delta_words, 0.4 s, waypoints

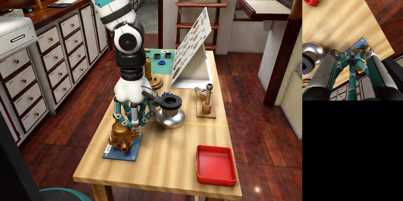R -55 421 520, 0 100 0, -97 0 23, 21, tips 0 -19 146, 18 -6 147, 11 15 146, -11 15 146, -17 -5 147. Base. Camera 529, -1 56 83, 100 2 0

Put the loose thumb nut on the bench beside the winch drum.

R up 16 cw 2 close 15t500509495i486502493m493490493r509491494l512505493 B500500500
